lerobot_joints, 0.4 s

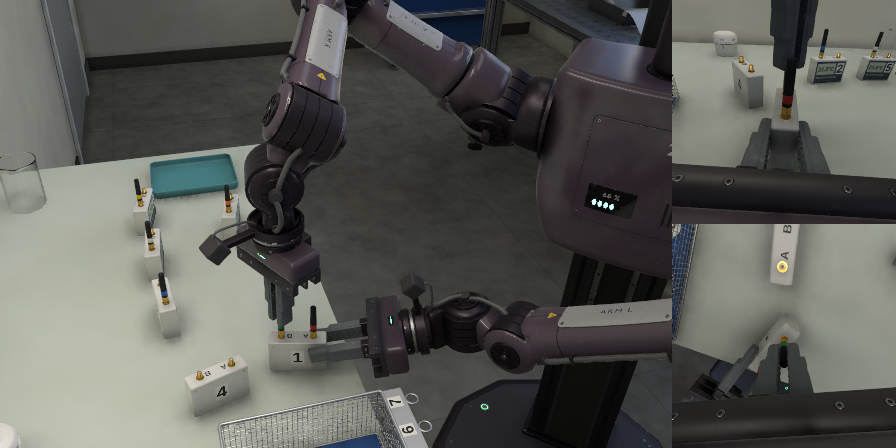R joints -28 128 24 105 -71 29 -37, 456 -378 99, 0 0 -100, -28 -96 0, 7. L joints 86 -10 -123 88 20 -38 -84, 431 -334 39, 49 -85 -21, -87 -50 0, 25. Torso joints 566. Camera 1002 8 692, -73 -40 -56, -49 87 1
{"right_j1.pos": -28.0, "right_j2.pos": 128.2, "right_j3.pos": 23.6, "right_j4.pos": 104.5, "right_j5.pos": -71.0, "right_j6.pos": 29.1, "right_j7.pos": -36.8, "right_grip.pos": 7, "left_j1.pos": 86.2, "left_j2.pos": -10.2, "left_j3.pos": -123.2, "left_j4.pos": 88.1, "left_j5.pos": 19.8, "left_j6.pos": -38.3, "left_j7.pos": -84.3, "left_grip.pos": 22, "t1.pos": 565.9}

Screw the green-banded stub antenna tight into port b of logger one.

{"right_j1.pos": -27.8, "right_j2.pos": 128.1, "right_j3.pos": 23.5, "right_j4.pos": 104.6, "right_j5.pos": -70.8, "right_j6.pos": 29.2, "right_j7.pos": 18.0, "right_grip.pos": 0, "left_j1.pos": 86.2, "left_j2.pos": -10.2, "left_j3.pos": -123.0, "left_j4.pos": 88.0, "left_j5.pos": 19.4, "left_j6.pos": -38.2, "left_j7.pos": -84.1, "left_grip.pos": 0, "t1.pos": 565.3}
